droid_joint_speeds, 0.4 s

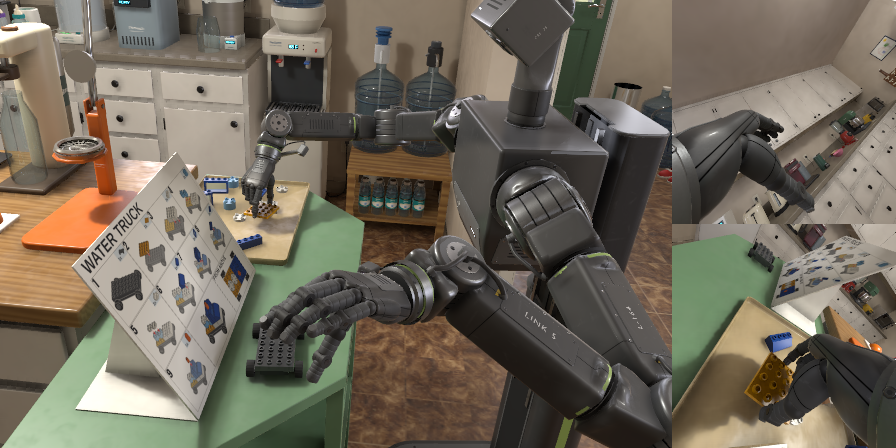R joints 46 61 -43 84 100 -71 -56, 524 -333 52, 0 1 -100, 41 91 1, 42, tips 12 1 104, 13 75 105, 5 37 61, -8 34 54, -18 33 49. L joints -34 62 55 139 1 -68 63, 420 518 338, 66 56 -50, -38 -32 -87, 81, tips 13 10 103, 18 -89 104, 3 -90 105, -11 -90 102, -24 -88 86. Torso joints 717. Base. Camera 410 932 690, -5 -88 -47, -100 3 4

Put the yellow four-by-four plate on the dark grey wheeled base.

[0.03, 0.03, 0.00, 0.13, -0.01, -0.01, 0.13, 0.52, 0.000, 0.000, 0.000, 0.000, 0.000, 0.000, 0.000, 0.000, 0.000, 0.000, 0.000, 0.000, 0.000, 0.000, 0.000, 0.00, 0.00, 0.00, 0.00, 0.00, 0.00, 0.00, 0.00, 0.000, 0.000, 0.000, 0.000, 0.000, 0.000, 0.000, 0.000, 0.000, 0.000, 0.000, 0.000, 0.000, 0.000, 0.000, 0.000, 0.000, 0.000, 0.000]
